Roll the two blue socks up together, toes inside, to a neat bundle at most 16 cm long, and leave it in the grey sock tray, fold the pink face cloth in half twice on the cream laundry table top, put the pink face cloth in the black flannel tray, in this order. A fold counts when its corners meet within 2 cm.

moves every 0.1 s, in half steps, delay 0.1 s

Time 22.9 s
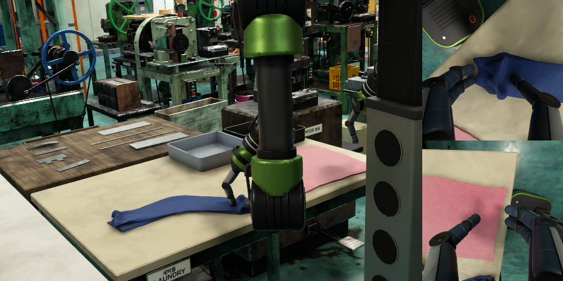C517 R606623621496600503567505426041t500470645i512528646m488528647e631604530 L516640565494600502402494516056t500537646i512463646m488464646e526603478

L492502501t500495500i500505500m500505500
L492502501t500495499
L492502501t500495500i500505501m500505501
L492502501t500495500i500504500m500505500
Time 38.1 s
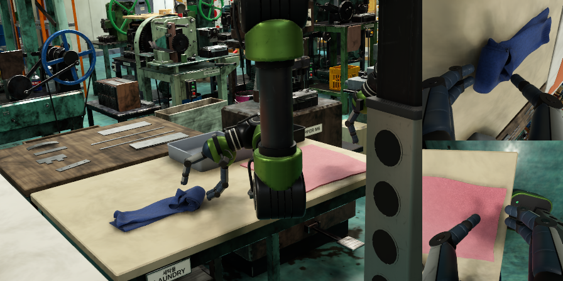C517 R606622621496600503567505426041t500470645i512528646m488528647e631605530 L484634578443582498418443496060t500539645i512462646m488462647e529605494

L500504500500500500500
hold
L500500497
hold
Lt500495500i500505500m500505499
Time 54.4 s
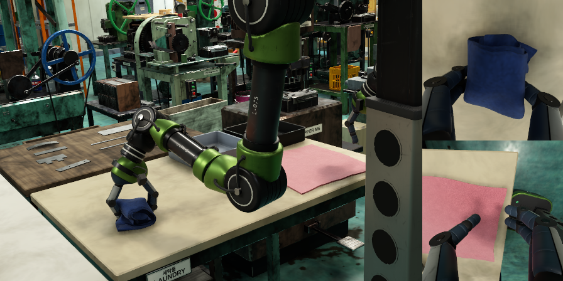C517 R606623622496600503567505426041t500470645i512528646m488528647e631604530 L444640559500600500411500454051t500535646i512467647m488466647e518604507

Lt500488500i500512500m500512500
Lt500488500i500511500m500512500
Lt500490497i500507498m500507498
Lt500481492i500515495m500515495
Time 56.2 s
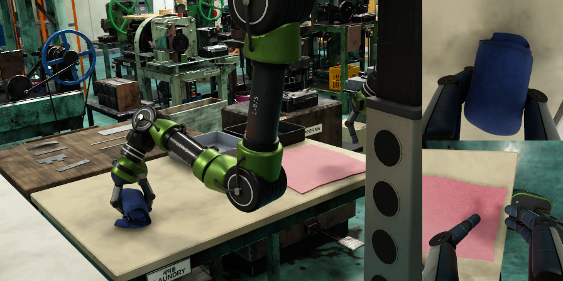C517 R606623622496600503567505426041t500470645i512528646m488528647e631604530 L444640559500600500411500454014t500515644i512484646m488484646e518604507

Lt500492498i500508498m500506498
Lt500493498i500507498
Lt500493498m500506498
Lt500494498i500506498m500505499
Lt500495499i500505499m500504499
hold
Lt500496499i500504499m500503499
Lt500496499
Lt500497499i500503499m500502499
Lt500498499
Lt500498500m500502500
hold
Lt500496499i500504499m500503499
hold
Lt500497499i500503499
L500496500i500502500m500502500
L502486501
L503472503
L503454505t500498499m500502499
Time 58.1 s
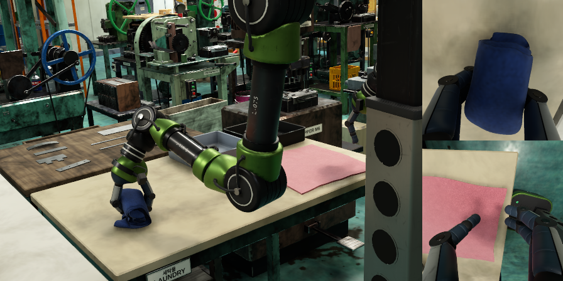C517 R606623622496600503567505426041t500470645i512528646m488528647e631605530 L444640559500600500411500454017t500517645i512483647m488483647e518604508

L505436509t500499500
L507418511i500502499m500501499
L507406513m500501500
L509400515
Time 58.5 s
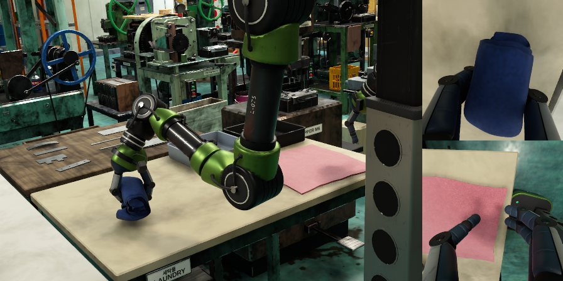C517 R606622622496600503567505426041t500470645i512528646m488528647e631605530 L444631560500600500411500454018t500518645i512483647m488483646e516604510

L507406513
L507418511
L505440507
L505464504
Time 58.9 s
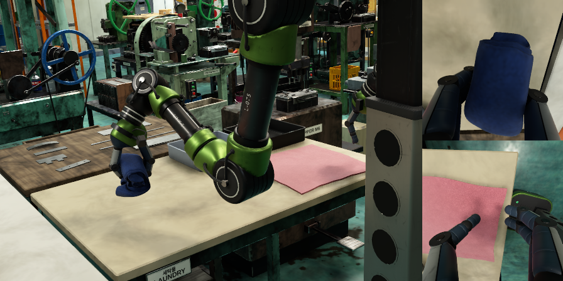C517 R606623622496600503567505426041t500470645i512528646m488528647e631604530 L445616563500600500411500455019t500519646i512482647m488482647e512602515

hold
hold
hold
hold
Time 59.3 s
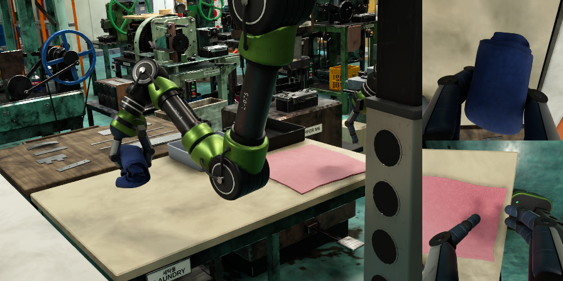C517 R606622622496600503567505426041t500470645i512528646m488528647e631604530 L446612564500600500411500454019t500519646i512482647m488482647e510601517

L513498528499510502500
L526498560500520503500
L543498599499534504500
L556498628499542504500
L567496649498550506500
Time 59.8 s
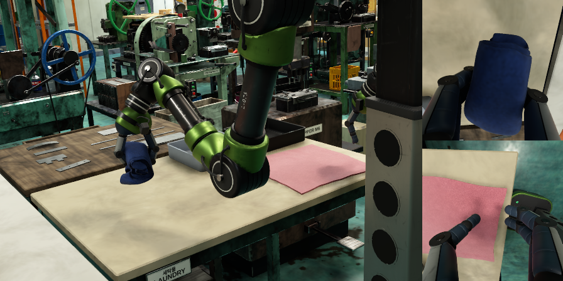C517 R606622621496600503567505426041t500470645i512528646m488528647e631604530 L449612571499600500407499462019t500519646i512482647m488482647e511601520

L573496661501554506500
L575496668501558506500
L575496671502558507500
L577496672502558507500
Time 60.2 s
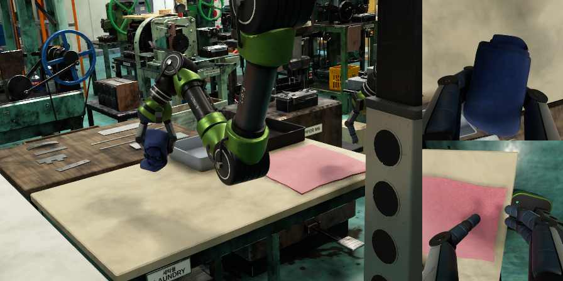C517 R606623622496600503567505426041t500470645i512528646m488528647e631604530 L459611596496600499401496490019t500518646i512483647m488482647e512598530

L577498672502558507500t500499500
L577498672503558505500m500501500
L575496671503560505500
L575496671506560505500
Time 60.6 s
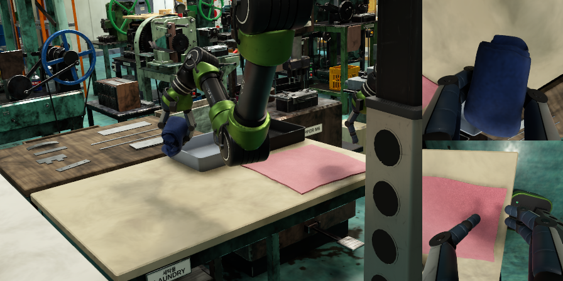C517 R606623622496600503567505426041t500470645i512528646m488528647e631604529 L471611624492600501403492522019t500519646i512483647m488482647e515592544

L575496671506560505500
L574502670506558505500
L572514663506556505500
L559554635507546503500
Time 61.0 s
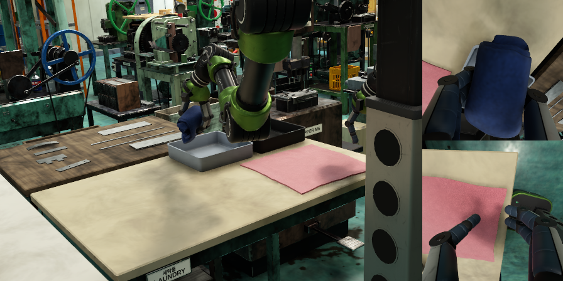C517 R606623622496600503567505426041t500470645i512528646m488528647e631604529 L483611652490599505416489552019t500519646i512483647m488482647e518582558

L545594598506534502500
L527620553504520501500
L514622521
L507602501
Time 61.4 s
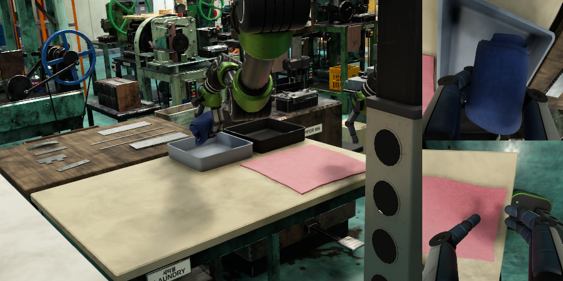C517 R606623622496600503567505426041t500470645i512528646m488528647e631604529 L492623671490599508429487569019t500519646i512483647m488483647e520572568

L503576493
L503544493
L501522493
hold
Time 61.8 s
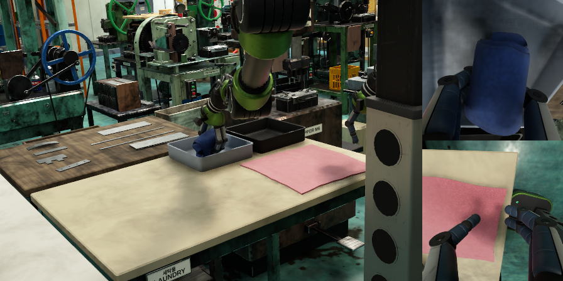C517 R606623622496600503567505426041t500470645i512528646m488528647e631604529 L493637671490599509430486570019t500519646i512483647m488483647e521572568

Li500501500
L500500497
hold
Lt500502500i500498500m500498500
Lt500514501i500485501m500485501
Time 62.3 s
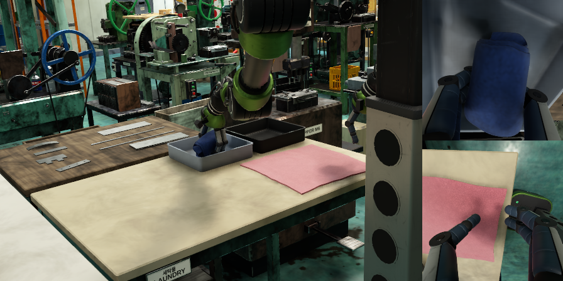C517 R606623622496600503567505426041t500470645i512528646m488528647e631604529 L493638671490599510430486570019t500519646i512483647m488483647e521572568

L500498497t500528501i500472501m500472501
Lt500530499i500471500m500472500
Li500478499m500478499
Lm500484498
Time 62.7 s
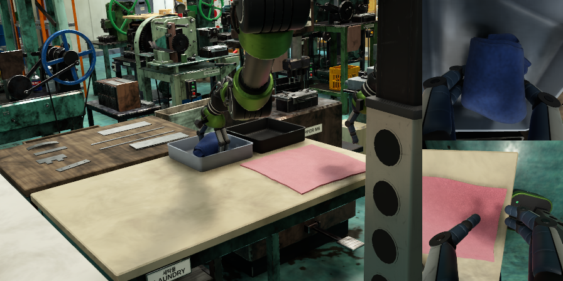C517 R606623622496600503567505426041t500470645i512528646m488528647e631604529 L493638671490599510430486570071t500546647i512457648m488459648e521572568

Li500493499m500489498
Li500495499m500491498
Lm500496499
L500498497m500502500
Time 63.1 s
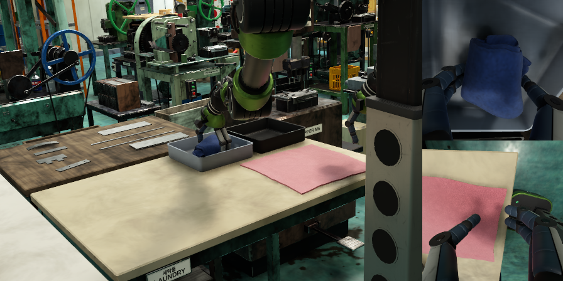C517 R606623622496600503567505426041t500470645i512528646m488528647e631604529 L493638671490599510430486570088t500552645i512449647m488445646e521572568

Lm500504501
L500496497
L500494497
L500492497i500501500
L500492497m500501500
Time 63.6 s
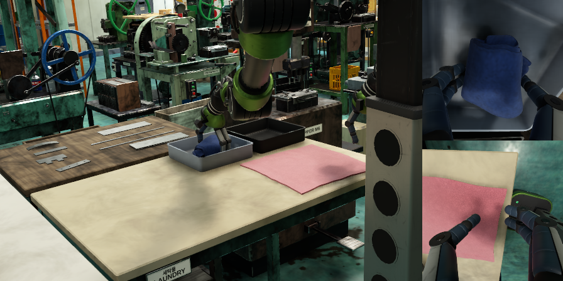C517 R606623622496600503567505426041t500470645i512528646m488528647e631604529 L493638671490599510430486570087t500552645i512447646m488448646e521572568

L500490497i500502500
L500490497
L500488497
L500486497
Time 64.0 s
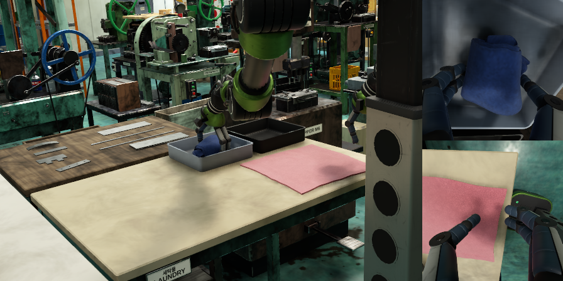C517 R606623622496600503567505426041t500470645i512528646m488528647e631604529 L493637671490599510430486570086t500552645i512448646m488449646e521573568

L500482497
L501478498
L501474498
L500466497
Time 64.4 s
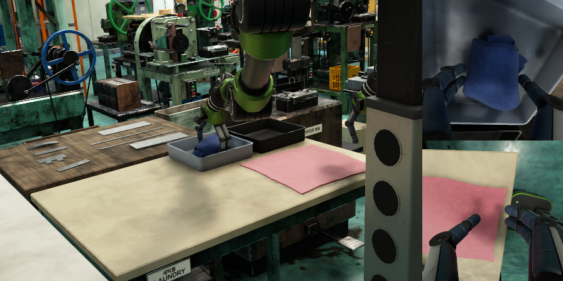C517 R606623622496600503567505426041t500470645i512528646m488528647e631604529 L493634671490599510430486570086t500552645i512449646m488449646e521573567

L500456497
L498446499
L498436499
L501432496
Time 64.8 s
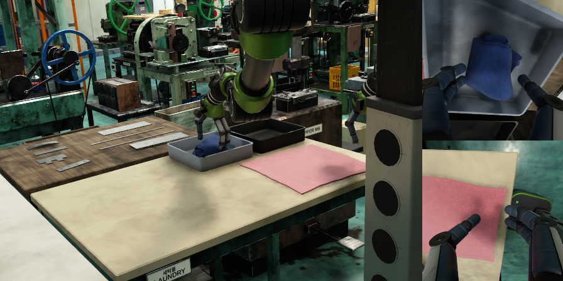C517 R606623622496600503567505426041t500470645i512528646m488528647e631604529 L493629671490599510430486570086t500552645i512449646m488449646e521574567

L505428494
L506442492
L505462494
hold
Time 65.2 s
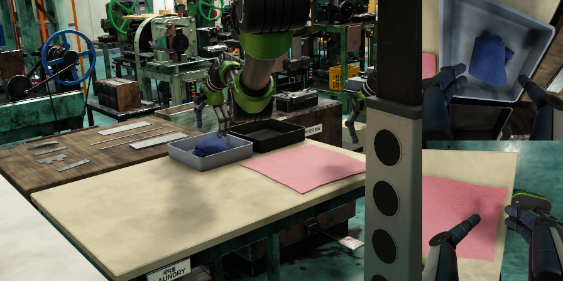C517 R606623622496600503567505426041t500470645i512528646m488528647e631604529 L494618670490599510430486570086t500552645i512449646m488449646e521574567

L500492497
L500496497
hold
L502498494t500495500i500505500m500505500
